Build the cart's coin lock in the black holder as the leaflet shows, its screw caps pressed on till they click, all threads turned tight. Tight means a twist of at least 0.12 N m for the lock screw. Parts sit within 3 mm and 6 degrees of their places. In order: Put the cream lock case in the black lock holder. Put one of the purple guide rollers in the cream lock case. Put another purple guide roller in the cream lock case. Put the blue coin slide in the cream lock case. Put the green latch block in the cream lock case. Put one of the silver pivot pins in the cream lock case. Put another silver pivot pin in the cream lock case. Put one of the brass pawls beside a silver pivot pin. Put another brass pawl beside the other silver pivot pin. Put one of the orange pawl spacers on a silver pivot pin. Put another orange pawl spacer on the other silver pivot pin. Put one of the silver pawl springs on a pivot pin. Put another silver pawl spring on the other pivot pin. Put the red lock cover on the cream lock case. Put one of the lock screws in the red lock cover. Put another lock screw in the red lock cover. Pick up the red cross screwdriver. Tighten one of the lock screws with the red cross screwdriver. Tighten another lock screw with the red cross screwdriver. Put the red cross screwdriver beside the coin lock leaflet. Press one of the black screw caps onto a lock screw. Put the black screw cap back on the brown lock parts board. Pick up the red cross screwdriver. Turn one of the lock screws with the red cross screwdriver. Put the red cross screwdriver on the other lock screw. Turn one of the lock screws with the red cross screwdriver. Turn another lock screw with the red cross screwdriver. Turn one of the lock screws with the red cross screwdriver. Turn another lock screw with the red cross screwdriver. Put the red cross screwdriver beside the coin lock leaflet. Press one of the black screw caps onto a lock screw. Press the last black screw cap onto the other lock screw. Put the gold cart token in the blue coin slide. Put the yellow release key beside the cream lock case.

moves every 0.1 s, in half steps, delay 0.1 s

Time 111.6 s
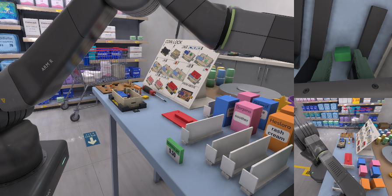C519 R575564300500600500425500567027e491480331

hold
R498496501
R498480501
R497460503
R491434512501502498500
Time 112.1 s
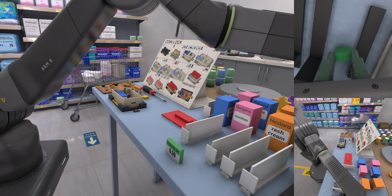C519 R575560300500600500425500567027e490478331

R481418524501504498500
R464424542500504500500
R449446557499504502500
R437470572499506502500
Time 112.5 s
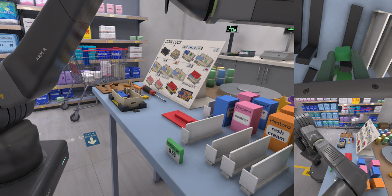C519 R568546308500600500427500569027e481468336

R430488585500506500500
R426498590500506500500
R426498590500506500500
R427498588500508500500
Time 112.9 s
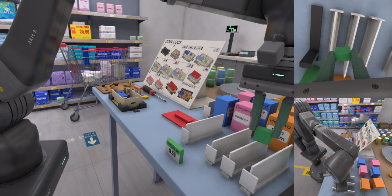C519 R553544326500600500431501572027e467455345

R427498588502508501500
R427498588502508501500
R427498588500508500500
R427498588499508502500
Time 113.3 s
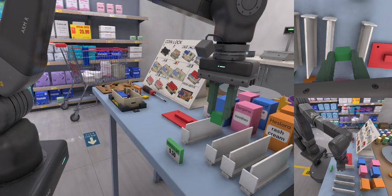C519 R538544345501600500435501576027e453447352

R427498586501508502500
R427500586502508501500
R427498588500508500500
R425498587500508500500
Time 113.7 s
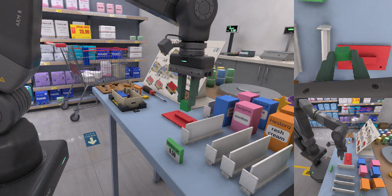C519 R522544364500600499440501580027e441442357

R425498585502508501500
R427498586502508501500
R427498588502508501500
R427500588502506501500
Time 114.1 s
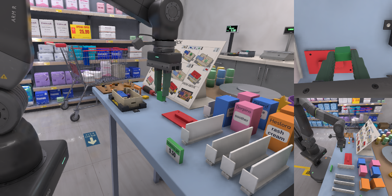C519 R507544383501600500445501584027e430439359

R427500586502506501500
R427498586501506502500
R427498586499506502500
R430506583500506500500
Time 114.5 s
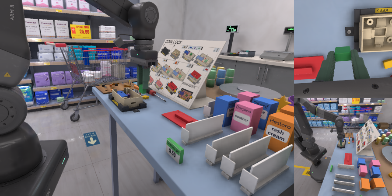C519 R491544401500600499449501586027e422438361

R435516578502504501500
R453530558
R474546534502502501500
R490550514
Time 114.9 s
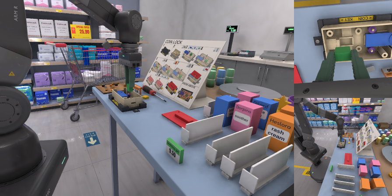C519 R481551414500600500451500587027e422439366

R497542503
R499526498
hold
R501500498
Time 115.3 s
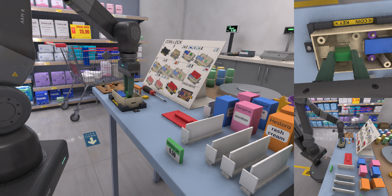C519 R481557414500600500451500587027e424440369

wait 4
R501500496
hold
hold
hold
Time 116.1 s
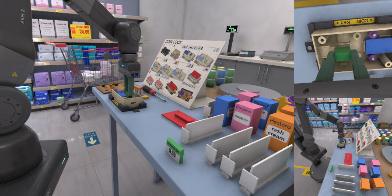C519 R481557414500600500451500587027e424440369

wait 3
R499504498
R499508496
R499516498
R499520498
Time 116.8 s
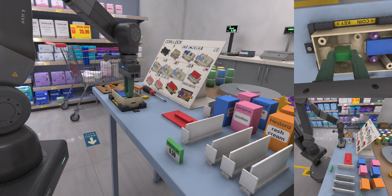C519 R481559414500600500451500587027e425440370

hold
R501504498
hold
hold
R498500499500500500510
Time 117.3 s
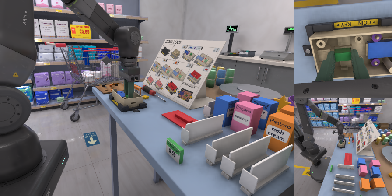C519 R481561414500600500451500587027e426441371

R498500499500500500506
hold
hold
hold
hold
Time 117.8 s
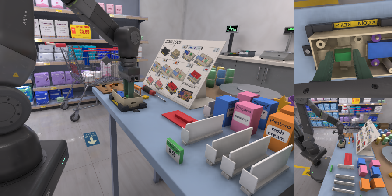C519 R481561414500600500451500587033e426441371

R501498498
R501488498
R501476498
R499472498
R499476498
R498486499
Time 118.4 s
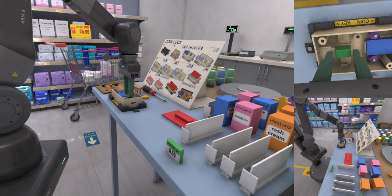C519 R481556414500600500451500587033e424440369

hold
hold
hold
R499492512500500500485
R497484528
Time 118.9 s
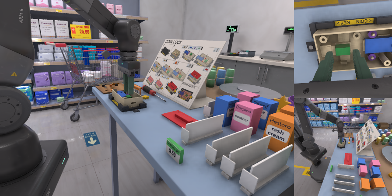C519 R481555414500600500451500587033e423440369

R493484556
R491490580
R489496596
R487500600
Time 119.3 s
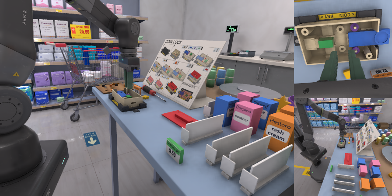C519 R479552428500600500451500587018e425442376

R487500600
R487498600
R487498600
R487500602
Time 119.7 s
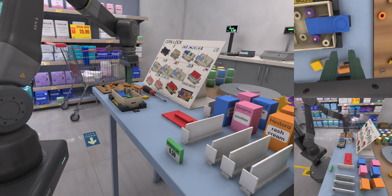C519 R477552450500600500451500587018e427447390

R487500602
R487498600
R487498600
R487498600
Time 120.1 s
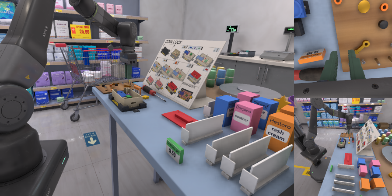C519 R474552472500600500451500587018e428455404

R489500596
R489502588
R493504564
R495504542
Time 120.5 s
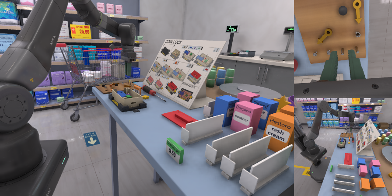C519 R472553492500600500451500587018e429465416

R497502518
hold
hold
hold
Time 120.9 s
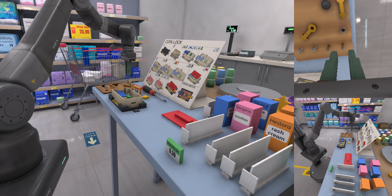C519 R471554496500600500451500587018e429467418

hold
R501510498
R501522498
R501534498
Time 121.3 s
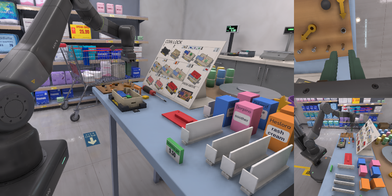C519 R472556496500600500451500587018e429468419

R499538498
R499532498
R499522498
hold
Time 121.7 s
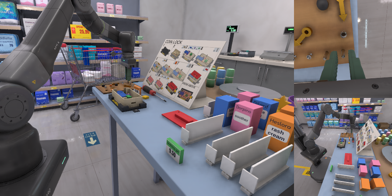C519 R471563496500600500451500587018e430469421

hold
hold
hold
R499498498500500500482
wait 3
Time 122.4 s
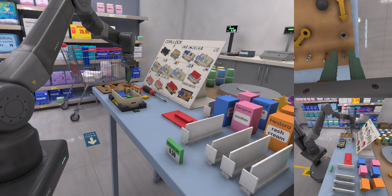C519 R471563496500600500451500587010e430469421

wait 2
R500498500
R500486500
R499472498
R500454492
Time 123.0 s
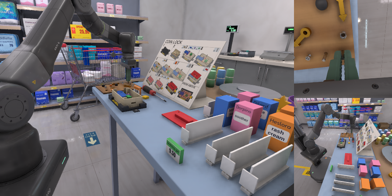C519 R472562496500600500451500587005e430469420

R501444482
R504442462
R507452442
R512468418
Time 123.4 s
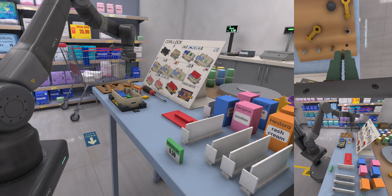C519 R472551491500600500451500587005e429462412

R512484402
R514494396
R514498396
R516498395
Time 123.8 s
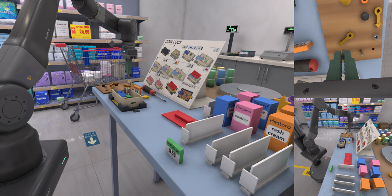C519 R475548471500600501451500587005e428452398

R514498394
R514498394
R514498394
R514498394
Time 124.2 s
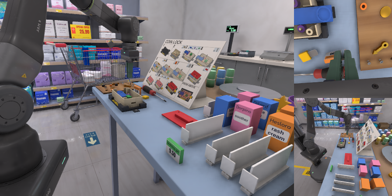C519 R478548448500600501451500587005e426445383

R513500398
R512504408
R510510424
R507522452
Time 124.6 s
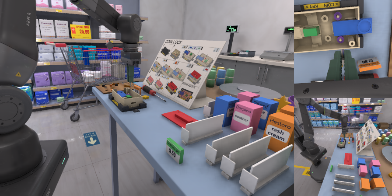C519 R481549428500600501451500587005e424441373

R502532476
R502536492
R501532498
R499520498
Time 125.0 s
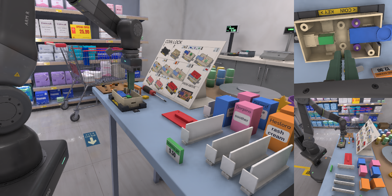C519 R482556423500600500451500587005e426442375

R499506498
hold
hold
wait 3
R498504499
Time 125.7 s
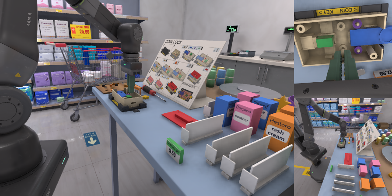C519 R482557423500600500451500587005e427442375

R498508499
R499514498
R501516498
R501512498
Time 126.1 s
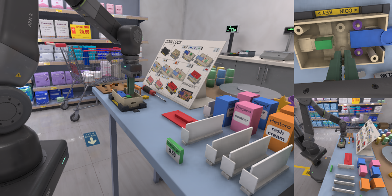C519 R482560423500600500451500587005e428443377

hold
hold
R499500498500500500510
R499500498500500500508
hold
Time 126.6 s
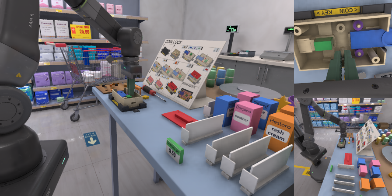C519 R482561423500600500451500587012e428443377

hold
R498490499
R498472499
R498460506
